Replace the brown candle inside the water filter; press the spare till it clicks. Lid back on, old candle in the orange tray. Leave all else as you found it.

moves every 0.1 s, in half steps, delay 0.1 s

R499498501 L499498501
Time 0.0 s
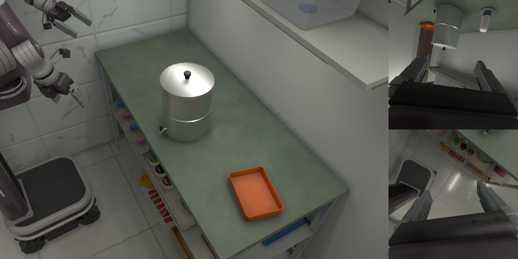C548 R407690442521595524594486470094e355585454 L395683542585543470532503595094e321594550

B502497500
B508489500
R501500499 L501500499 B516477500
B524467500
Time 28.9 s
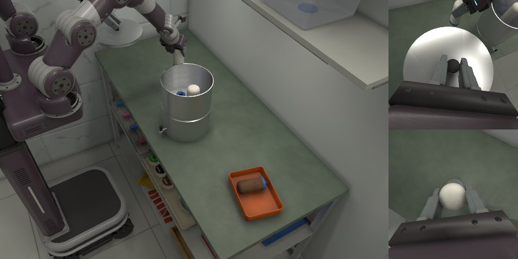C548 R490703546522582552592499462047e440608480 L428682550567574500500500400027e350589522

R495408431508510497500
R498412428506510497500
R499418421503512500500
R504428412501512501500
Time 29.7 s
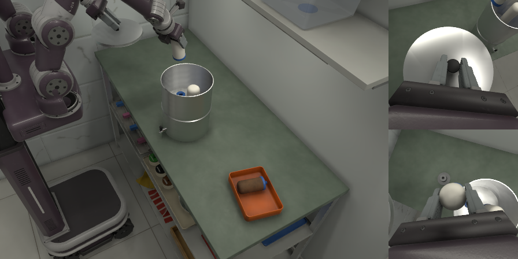C548 R492678512531582549585500447047e426590455 L428682550567574500500500400027e350589522

R513566450486508506500
R509576473486504506500
R502580489489502506500
R498578496492502506500e551530530 Le499500499
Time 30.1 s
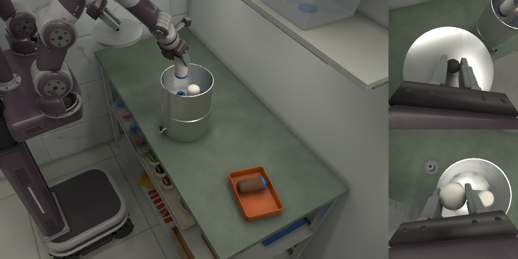C548 R495693503527588539582500443047e435595458 L428682550567574500500500400027e350589522

R497570497493502505500
R499556499493500505500
R497528497
R496506499
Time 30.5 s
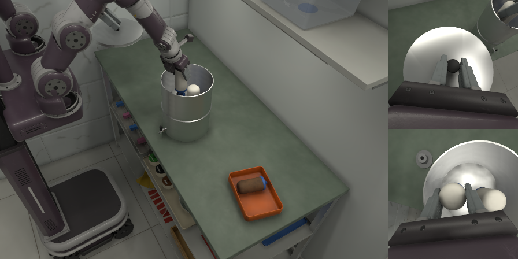C548 R495707503524591534582501442047e443600463 L428682550567574500500500400027e350589521

hold
hold
R499498499
R500502500
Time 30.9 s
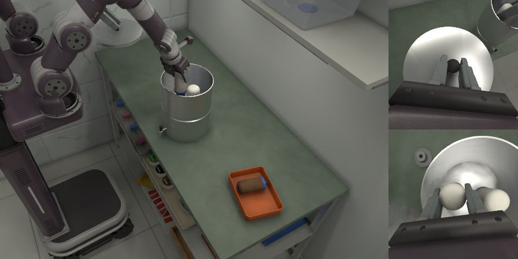C548 R495707503524591534582500442047e443600463 L428682550567574500500500400027e350589521

R501504501
R499506501
R497508500
R497508497
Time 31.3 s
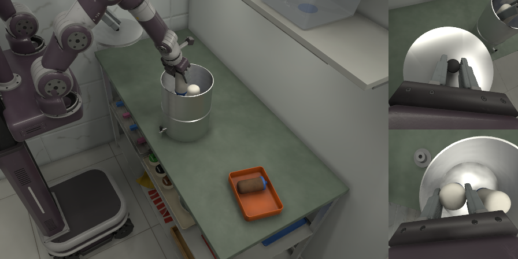C548 R495709503524591534582500442047e444602464 L428682550567574500500500400027e350589521

R497508497
R499510499
R499512499
R499514499
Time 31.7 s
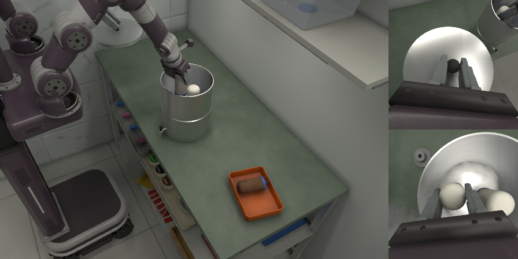C548 R495711503524591535582500442047e445603464 L428682550567574500500500400027e350589522

R499512499
R499514499
R499518499
R499522499
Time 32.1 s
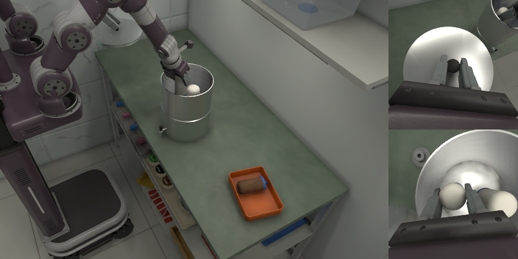C548 R495713503525590535582500442047e446604465 L428682550567574500500500400027e350589522

R500520497
R501498499500500500500
hold
hold
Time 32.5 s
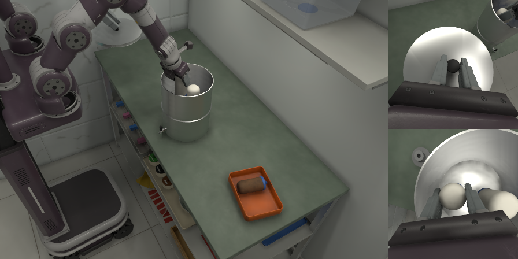C548 R495713503525590535582500442047e446604464 L428682550567574500500500400027e350589522

R499498499
hold
hold
hold
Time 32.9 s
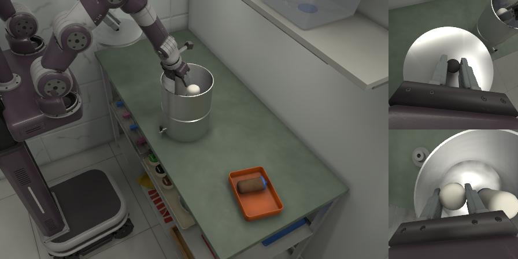C548 R495713503524590535582500442047e446604464 L428682550567574500500500400027e350589522

R499496499
R499494499500500500500
hold
hold
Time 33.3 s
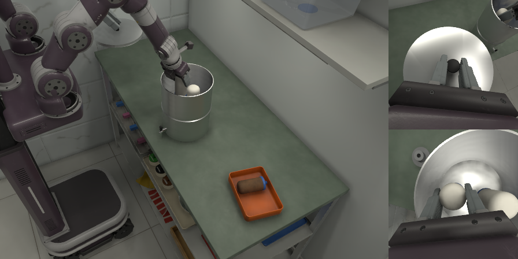C548 R495713503524591535582501442047e446604464 L428682550567574500500500400027e350589521

hold
R497494497500500500513
hold
R497496497
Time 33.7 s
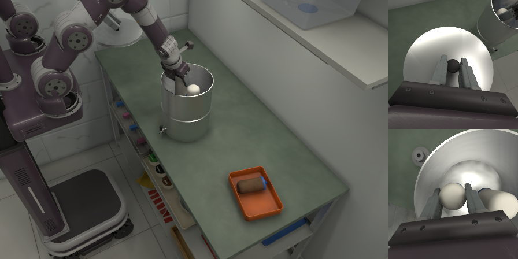C548 R495712503524591535582501442060e445603464 L428682550567574500500500400027e350589521

R499500499
hold
hold
hold
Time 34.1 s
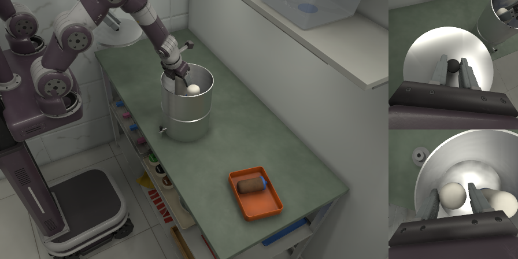C548 R495712503524591535582501442060e446603464 L428682550567574500500500400027e350589522

hold
R499472499
R499444499 L501496496
R497422494 L520496481500504500500
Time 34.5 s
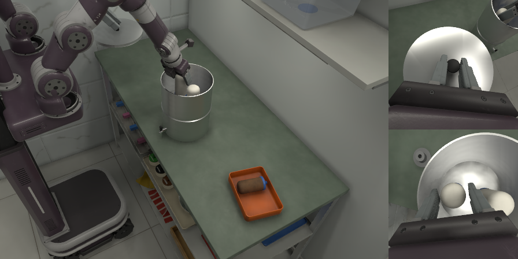C548 R495705503524591535582501442060e443600463 L429682549567574500500500400027e350589521

R495414485500504500500e475480486 L542494462500508500500e532492513
R492428455500514497500e448458462 L565494446501514499500e549490515
R488450421503522494500 L582494434500516497500e557496511
R484470405504528493500 L587492428499518499500
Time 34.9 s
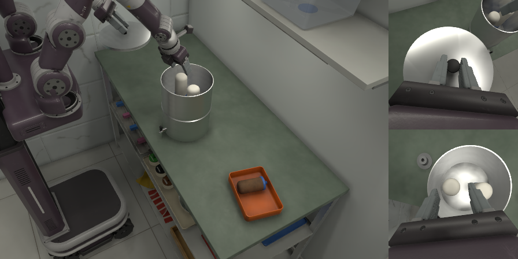C548 R494691492531589533574499433060e432591455 L444682538567574494491500400027e360588524

R482482398504530493500 L587488425499518499500
R481488396503530494500 L585490426500518497500
R479490395503532494500 L586490429500518497500
R479492395503532494500 L586490429499516499500
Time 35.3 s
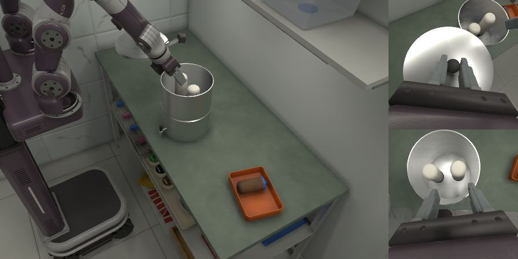C548 R491688473541586529559499419060e422586445 L461681524565574487479500402027e374590523

R480492393503532494500 L586490429499516499500
R482492395503532494500 L587488430500518497500
R481492396503532494500 L587488430500518497500
R479490401503530494500 L587488430499516499500
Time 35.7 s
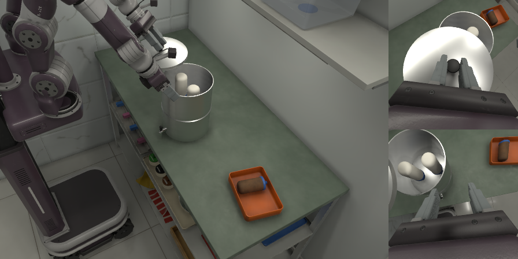C548 R487686450551583521539500408060e412585439 L480680509563575478467500406027e388595520

R480490406503528494500 L586488432499516499500
R483492423501524496500 L582496434500516497500
R489494444500518497500 L572508441500514497500
R491496471499510499500 L548530462500510497500
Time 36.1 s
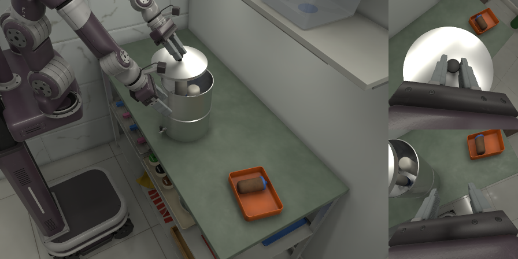C548 R484684433557581514523501403060e407585437 L498681494560575471457500410027e402605515

R495498490 L523548483
L505548494
R496498502 L497538500
L494530500
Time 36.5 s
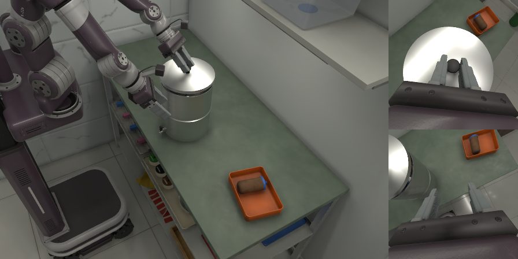C548 R484684432557581512521500402060e406585437 L502692492560574470455500411027e408612514

L494524500
L496522502
L497520503
L497510500
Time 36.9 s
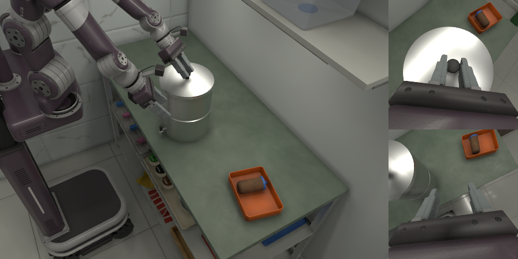C548 R484684432557581512521500402060e406585437 L502696492560574470455500411027e410614514

hold
hold
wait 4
R497498503
hold
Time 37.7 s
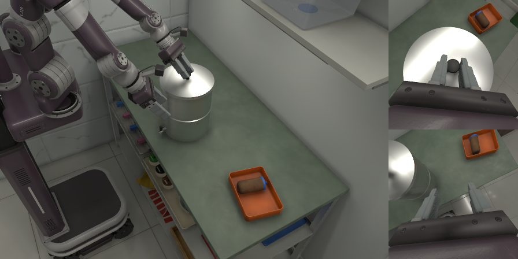C548 R484684432557581512521500402060e406585437 L502696492560574470455500411027e410614514

hold
hold
L497496500500500500500
hold
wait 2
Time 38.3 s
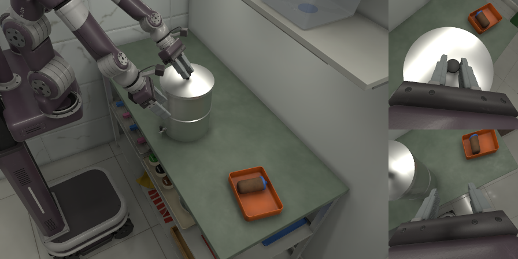C548 R484684432557581512521500402060e406585437 L502696492560574470455500411027e410614514

hold
L496498502500500500525
hold
hold
hold
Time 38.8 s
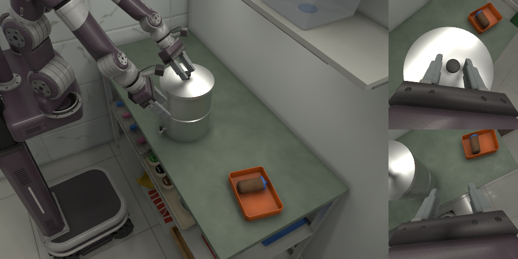C548 R484684432557581512521500402060e406585437 L502696492560574470455500411052e410614514

R497498500 L496494502
L488476505
L474454508500500500540
L452436511500500500540
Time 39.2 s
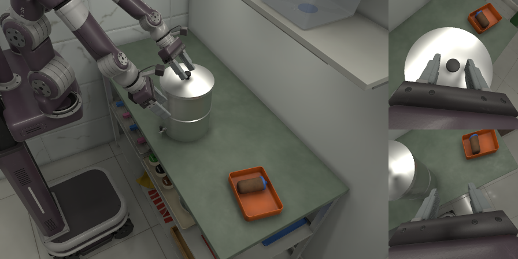C548 R484684432557581513521500402060e406585437 L500692493560574470455500411054e407610514

L435426512500500500540
L424428510
L423438508
L437452507
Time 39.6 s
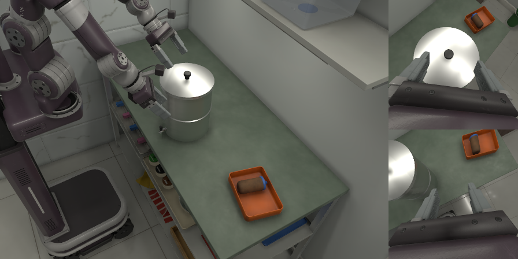C548 R484684432557581513521500402060e406585437 L487678495561573470455500411094e391597516

L455468505
L475484504
hold
hold
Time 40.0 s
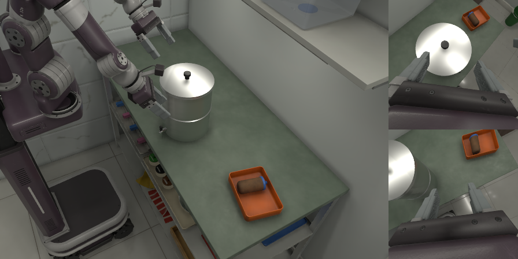C548 R484684432557581513521500402060e406585437 L479672495561574470455500411094e385593516

hold
hold
hold
hold
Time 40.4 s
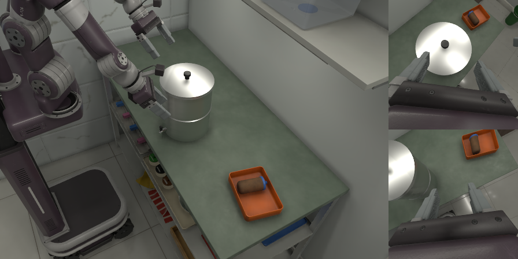C548 R484684432557581512521500402060e406585437 L479672496560574470455500411094e386593516

hold
hold
hold
hold
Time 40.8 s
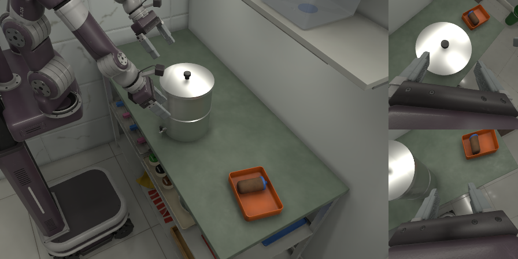C548 R484684432557581512521500402060e406585437 L479672496560574470455500411094e386593516

hold
hold
hold
hold
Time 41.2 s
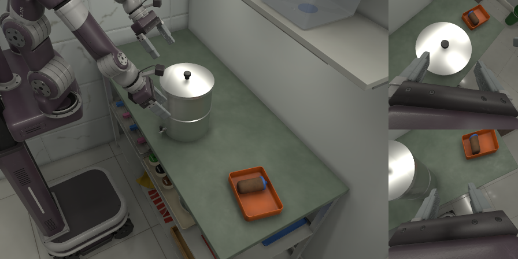C548 R484684432557581512521500402060e406585437 L479672496560574470455500411094e386593516

done
